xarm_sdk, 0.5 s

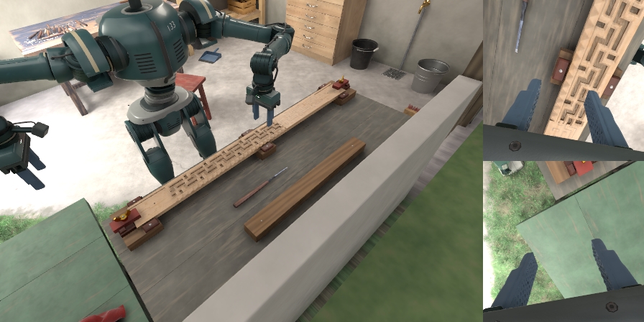R 294 -482 1095, -1 1 -100, 97 -25 -2, 63. L 445 172 1001, -1 1 -100, -99 -10 1, 51. Base. Camera 985 -345 1576, -55 41 -73, 65 76 -6
right.set_servo_cartesian([294.3, -481.9, 1095.2, -179.0, -0.5, 75.8])
right.set_gripper_position(489)
left.set_servo_cartesian([445.2, 172.2, 1000.8, 179.3, 0.7, -84.1])
left.set_gripper_position(393)
base.move(0.0, 0.0, 0.0)

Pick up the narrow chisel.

right.set_servo_cartesian([294.2, -481.9, 1095.1, -178.9, -0.5, 75.7])
left.set_servo_cartesian([497.9, 68.4, 968.0, 179.5, 0.7, -87.0])
left.set_gripper_position(370)
base.move(0.0, 0.2, 0.0)
